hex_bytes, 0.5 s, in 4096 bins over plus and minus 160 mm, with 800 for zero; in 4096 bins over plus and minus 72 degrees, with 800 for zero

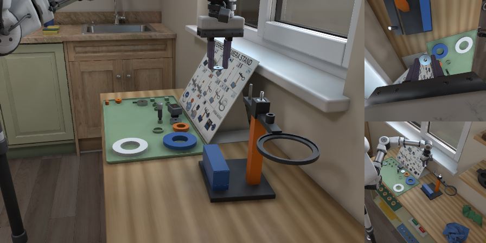R 97 209 889, -1 100 1, -98 -1 -20, 29. Base. Camera 492, 0 39 92, 100 -1 0

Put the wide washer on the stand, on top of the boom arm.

D3663669E7FF806859FF1800800800
